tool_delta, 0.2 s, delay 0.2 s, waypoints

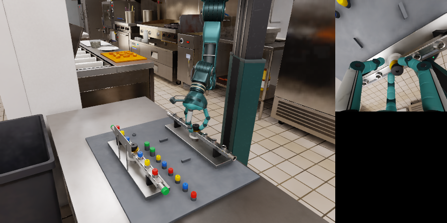R 113 466 884, 0 100 0, 51 0 86, 39, tips 0 -26 152, 23 14 152, -26 15 153. Base. Camera 571, 0 41 91, 100 0 0

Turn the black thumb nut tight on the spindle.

R480528500501500501497t500500500i499500501m502498499 B500500500
